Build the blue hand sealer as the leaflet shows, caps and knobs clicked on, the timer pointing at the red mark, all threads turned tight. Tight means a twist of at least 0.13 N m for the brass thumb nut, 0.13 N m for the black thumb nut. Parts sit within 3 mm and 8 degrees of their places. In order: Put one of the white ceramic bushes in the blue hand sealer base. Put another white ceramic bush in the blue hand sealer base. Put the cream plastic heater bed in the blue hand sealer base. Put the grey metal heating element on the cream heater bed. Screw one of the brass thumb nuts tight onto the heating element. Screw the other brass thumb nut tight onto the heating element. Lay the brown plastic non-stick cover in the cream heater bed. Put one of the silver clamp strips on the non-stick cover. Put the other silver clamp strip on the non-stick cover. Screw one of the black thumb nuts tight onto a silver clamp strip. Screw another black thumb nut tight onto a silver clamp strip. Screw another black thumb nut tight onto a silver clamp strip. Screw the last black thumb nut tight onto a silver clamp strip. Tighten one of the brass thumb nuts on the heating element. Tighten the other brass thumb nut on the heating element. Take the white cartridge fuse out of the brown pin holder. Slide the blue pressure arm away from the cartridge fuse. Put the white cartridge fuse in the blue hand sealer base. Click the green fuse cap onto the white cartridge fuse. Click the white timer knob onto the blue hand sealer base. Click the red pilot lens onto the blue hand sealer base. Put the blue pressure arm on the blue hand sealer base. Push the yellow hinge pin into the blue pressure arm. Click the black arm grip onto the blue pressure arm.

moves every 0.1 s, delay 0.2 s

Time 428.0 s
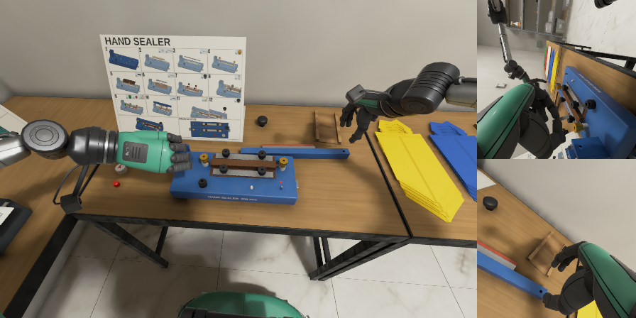C552 R576600352500600500505500600046t515517624i524577625m507578625r490540566l478540559e621526259 L469592322537568563409513539000t518464607i520447608m506456568r490459561l478460555e374541245 E504543

L511503497514513494500
L512502497515514494500
L512506497515513495500e506529500
L509518498512510496500e509538497
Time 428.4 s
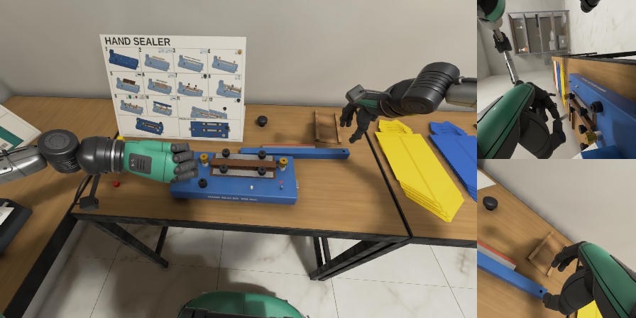C552 R576600352500600500505500600046t515517624i524577625m507578625r490540566l478540559e621526259 L475593321554552566419510558000t518464607i520447608m506456568r490459561l478460555e376547246 E504543

L505530498507506497500e512542493
L502528499503503499500e511533493
L501519500501501500500
L500509500
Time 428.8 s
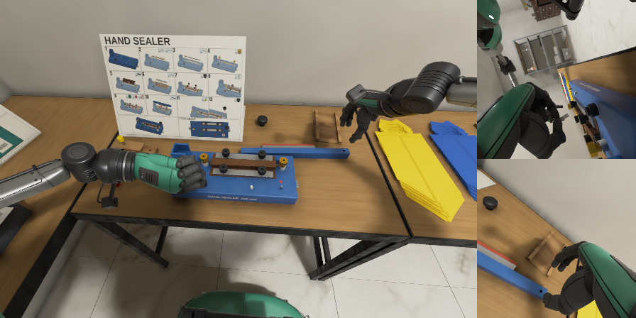C552 R576599352500600500505500600046t515517624i524577625m507578625r490540566l478540559e621526259 L478601320565539565428506569000t518464607i520447608m506456568r490459561l478460555e380562244 E504543

hold
L500500500
hold
R500500500500499500500
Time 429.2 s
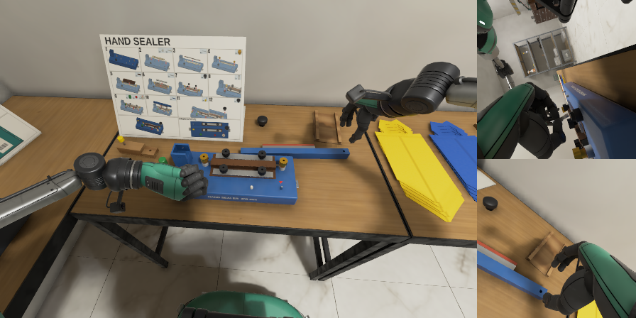C552 R577600352500600500506500600046t515517624i524577625m507578625r490540566l478540559e621526259 L479605320565539565428505569000t518464607i520447608m506456568r490459561l478460555e381565244 E504543

R497500498500498499500
R493499496500495498500
R485499492501491497500
R478498489501487497500
R473499487501484496500
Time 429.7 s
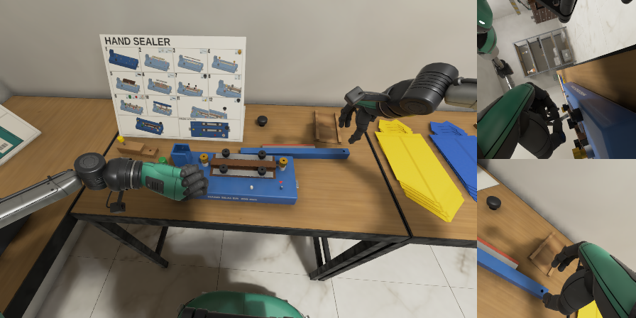C552 R575600351502600500500500600046t515517624i524577625m507578625r490540566l478540559e621526259 L479605320565539565428505569000t518464607i520447608m506456568r490459561l478460555e381565244 E504543

R471498486501483495500
R471499485501483495500e498495503
R471498485501483495500e496494505
R471498485502482496500e496494505 Lt500497498i500502499
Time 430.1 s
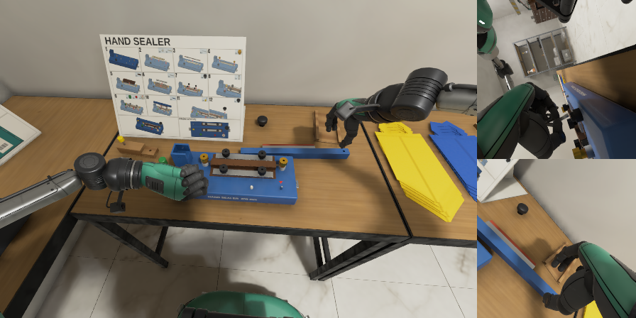C552 R564599346508600503478499598046t515517624i524577625m507578625r490540566l478540559e620526260 L479605320565539565428505569000t518464607i520447608m506456568r490459561l478460555e381565244 E504543

R470499484502482496500
R471500484502483496500
R471498485502483496500
R471499485502482496500
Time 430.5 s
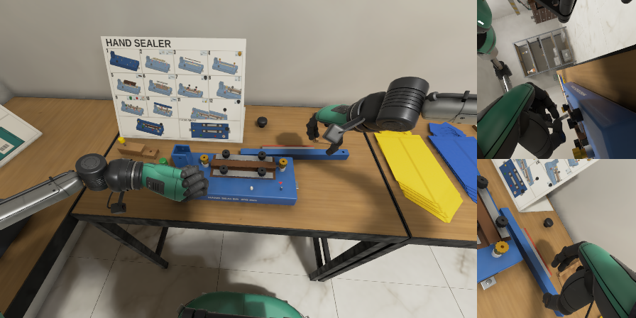C552 R552599340513599508454499589046t515517624i524577625m507578625r490540566l478540559e618524263 L479605321565539565428505569000t518464606i519447608m506456568r490459561l478460555e381565244 E504543

R471499485503482496500
R473499486503484496500
R476499487502485497500
R482499490501489498500e494494507
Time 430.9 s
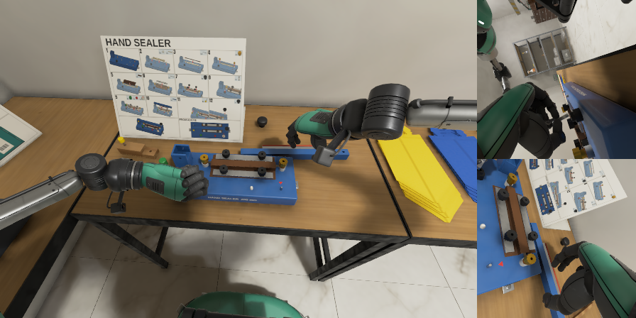C552 R540599334516597515433499574046t515517624i524577625m507578625r490540566l478540559e616523266 L479605321565539565428505569000t518464606i519447608m506456568r490459561l478460555e381565244 E504543

R489499494501493499500
R495499497
hold
hold
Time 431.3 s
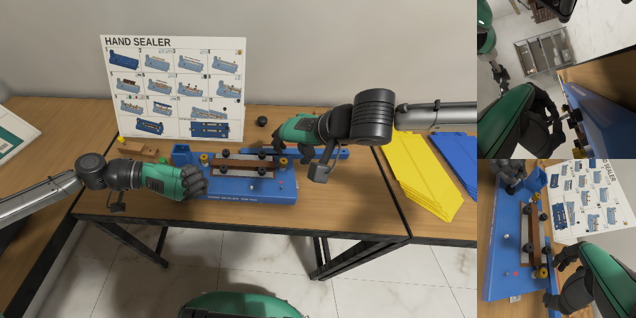C552 R533598330517597520423500564046t515517624i524577625m507578625r490540566l478540559e614521268 L479605320565539565428505569000t518464606i519447608m506456568r490459561l478460555e381565244 E504543

R500500500500500500500
hold
R500500500500499502500
R501499500500499504500
R501499499499499508500
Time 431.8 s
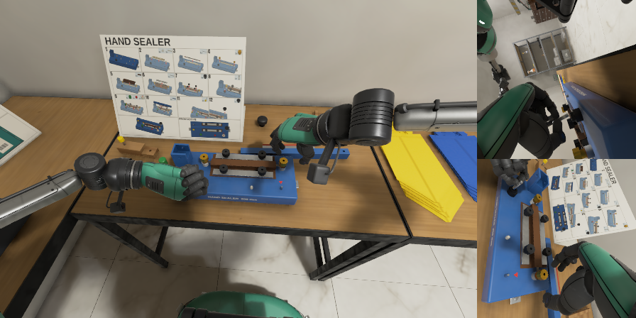C552 R533598330516597520423499564046t515517624i524577625m507578625r490540566l478540559e614522268 L479605320565539565428505569000t518464606i519447608m506456568r490459561l478460555e381565244 E504543

R501499498499498511500
R501499498498497514500
R501499498498497515500
R501499499498497515500
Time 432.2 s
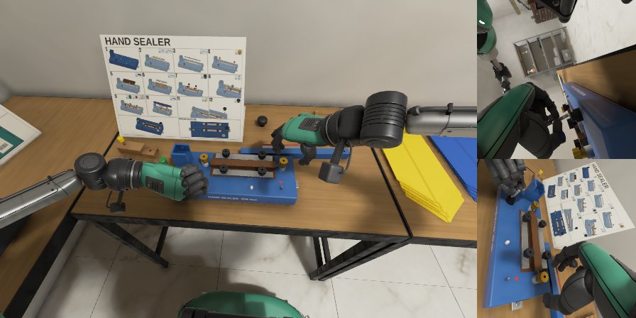C552 R533598330501598518422489561046t515517624i524577625m507578625r490540566l478540559e618524263 L479605320565539565428505569000t518464606i519447608m506456568r490459561l478460555e381565244 E504543

R500499499498498513500e509509488
R500498500499499510500
R501500500499499506500
R500498500500499503500
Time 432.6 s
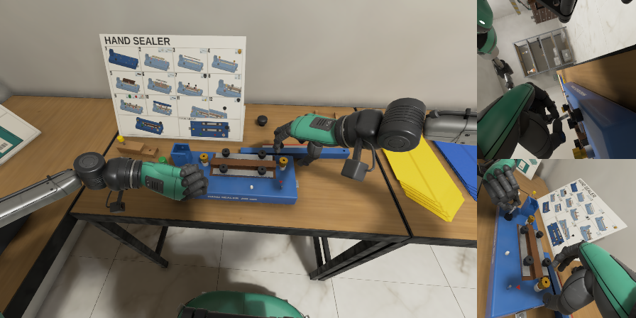C552 R532597329483597516423477560046t515517624i524577625m507578625r490540566l478540559e621527258 L478604320565539565428505569000t518464606i519447608m506456568r490459561l478460555e380564244 E504543

hold
hold
R500500500
hold
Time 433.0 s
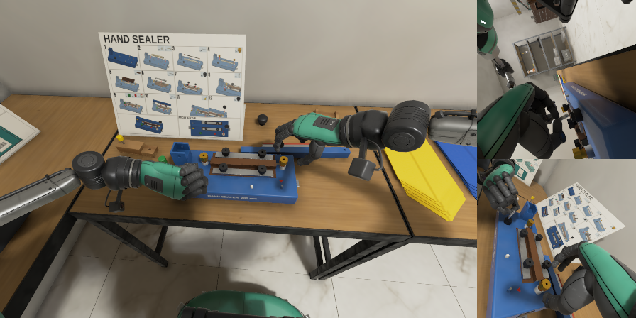C552 R532596329480597515423475559046t515517624i524577625m507578625r490540566l478540559e622527257 L479604320565539565428505569000t518464606i519447608m506456568r490459561l478460555e380564244 E504543

L500500500502499500500
L499500500504499500500e502503493
Re500501499 L499500499505498500500e502505490
L499500499505498500500
L500501499505498500500e502507491
L499500501505498500500
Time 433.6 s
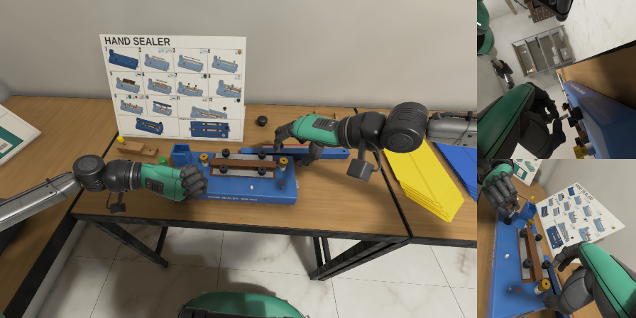C552 R532597329480597515423475559046t515517624i524577625m507578625r490540566l478540559e622528258 L478605320564535568427501568000t518464606i519447608m506456568r490459561l478460555e381566241 E504543

L499501500505498500500
L499500499505498499500e503508490
L500500499506498499500
L500500500505498500500e504509490
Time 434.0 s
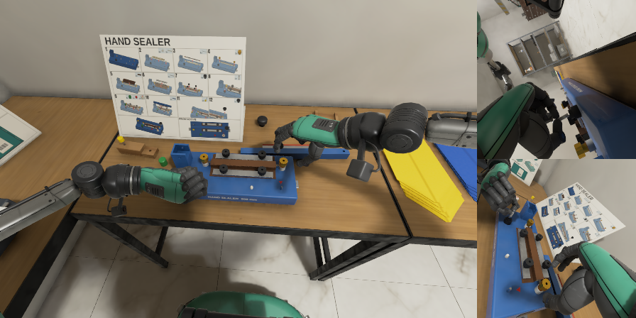C552 R532597329480597515423475559046t515517624i524577625m507578625r490540566l478540559e622528258 L478605321562530572425496566000t518464606i519447608m506456568r490459561l478460555e382569237 E504543

hold
hold
L500500500501500500500
hold
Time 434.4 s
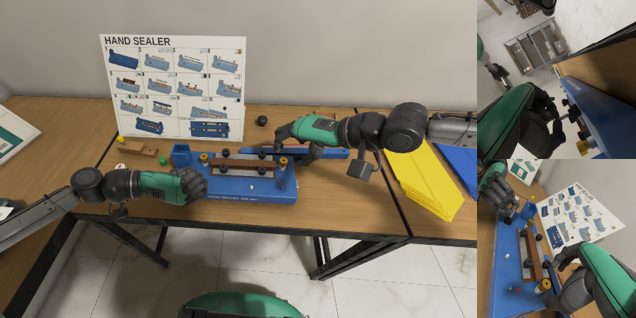C552 R532597329480597515423475559046t515517624i524577625m507578625r490540566l478540559e622528258 L478605321561526575424493564000t518464606i519447608m506456568r490459561l478460555e383571235 E504543

L500500500500500500500
hold
L500500499
L500501499e503505496
Le505508495
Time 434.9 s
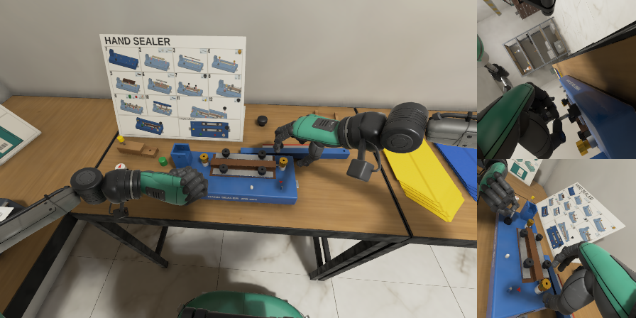C552 R532597329480597515423475559046t515517624i524577625m507578625r490540566l478540559e622528258 L478605321561526575424493564000t518464606i519447608m506456568r490459561l478460555e383571235 E504543

hold
hold
L500501500e503505497
Le505508495
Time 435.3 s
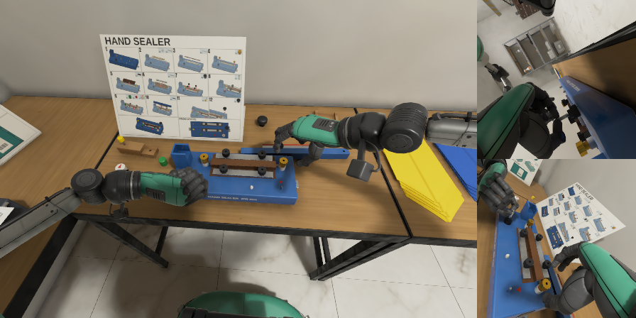C552 R532597329480597515423475559046t515517624i524577625m507578625r490540566l478540559e622528258 L478605321561526575424493564000t518464606i519447608m506456568r490459561l478460555e384573233 E504543

L500501500
L500501500e505507496
L500502500e506508495
L500502500e506508495
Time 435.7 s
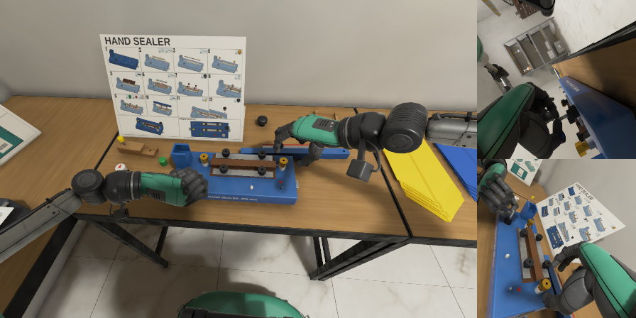C552 R532597329480597515423475559046t515517624i524577625m507578625r490540566l478540559e622528258 L478606321561526575424493564000t518464606i519447608m506456568r490459561l478460555e386576232 E504543

L500502500e505507496
L500502500e505507496
hold
hold
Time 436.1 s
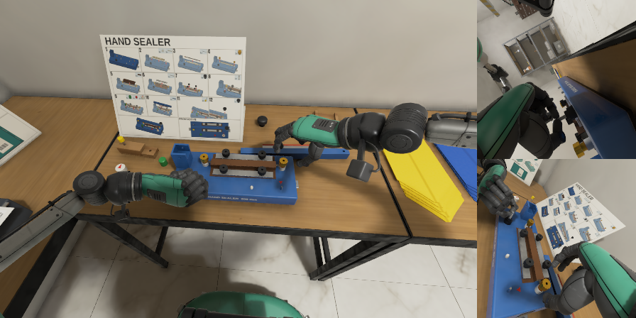C552 R532597329480597515423475559046t515517624i524577625m507578625r490540566l478540559e622528258 L478607321561526575424493564000t518464606i519447608m506456568r490459561l478460555e389579230 E504543

hold
L500501500
hold
L500502500
L500502500
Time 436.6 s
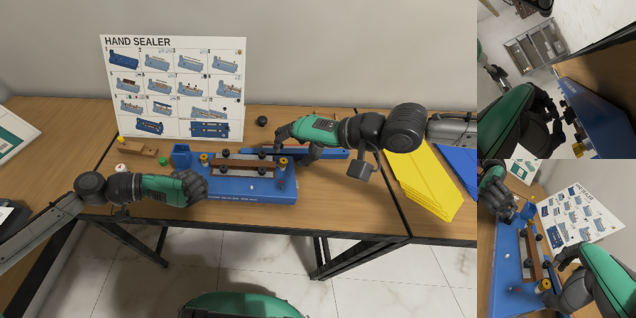C552 R532597329480597515423475559046t515517624i524577625m507578625r490540566l478540559e622528258 L478607321561526575424493564000t518464606i519447608m506456568r490459561l478460555e389580230 E504543

L500502500
L500502500
L500502500
L500502499i500501500
